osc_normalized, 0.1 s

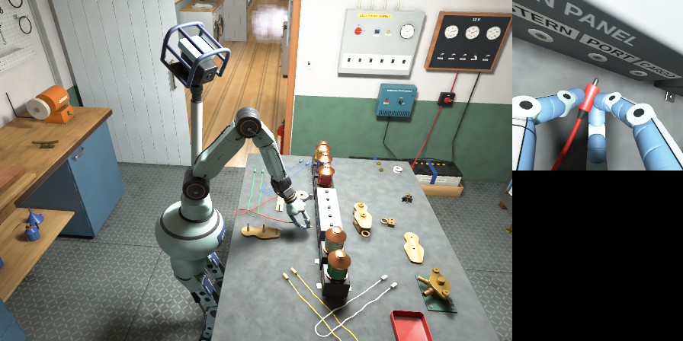R 496 11 53, 53 -22 -82, -20 -97 13, 7, tips 0 -24 146, 6 0 147, -5 2 147. Base. Camera 352 -1206 1196, -7 82 -57, 100 9 1

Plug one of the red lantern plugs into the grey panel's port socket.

[0.001, 0.001, -0.004, 0.001, -0.001, 0.033, 0.81, 0.000, 0.000, 0.000, 0.000, 0.000, 0.000, 0.000, 0.000, 0.000, 0.000, 0.000, 0.000]
